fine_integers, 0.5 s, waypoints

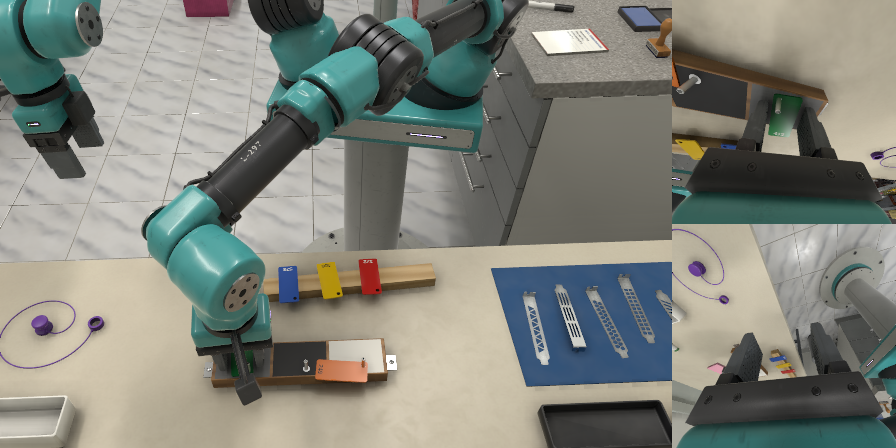R 602 -375 200, -1 12 -99, -99 -11 -1, 61. L 784 -98 35, -6 -2 -100, 31 -95 0, 39. Camera 1155 108 703, -68 -13 -72, -18 98 -1
60161,-37484,20048,-22731,20347,1337,6134,78421,-9765,3535,30890,4858,-1033,3901

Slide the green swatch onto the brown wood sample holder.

60244,-37446,20124,-22711,20409,1264,6134,77260,-8956,9535,30866,4868,-1034,4824
